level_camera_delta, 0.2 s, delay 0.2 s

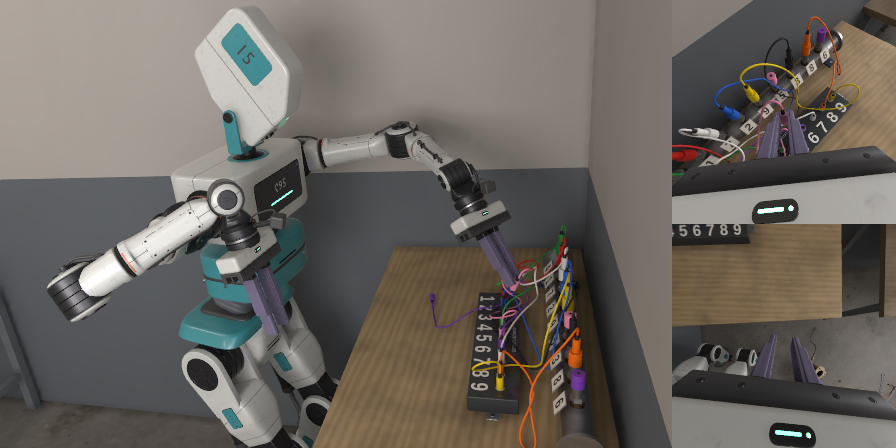R -180 610 1004, 22 97 -11, -44 0 -90, 27. L 308 666 1183, 36 79 -49, -80 0 -59, 13. Base. Camera 1659, -4 39 92, 99 11 0

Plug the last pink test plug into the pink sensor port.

R500500500 L572500425472478475488 B500500500
